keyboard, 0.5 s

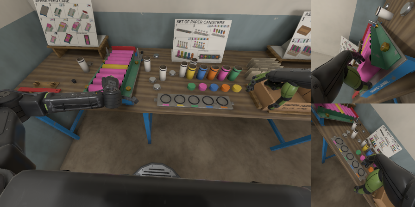R 366 314 249, 0 100 0, -37 0 93, 70, tips 15 4 124, 24 89 125, 6 90 125, -10 40 66, -21 39 59. L -250 474 427, -53 79 30, -5 33 -94, 70, tips 15 -4 124, 24 -89 125, 7 -89 125, -10 -40 64, -21 -39 59. Base. Head 3 55. Camera 607, 0 82 57, 100 0 0

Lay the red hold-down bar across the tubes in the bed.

L> a58 r45 s29 k6 e1 l12 ring 0 0 1
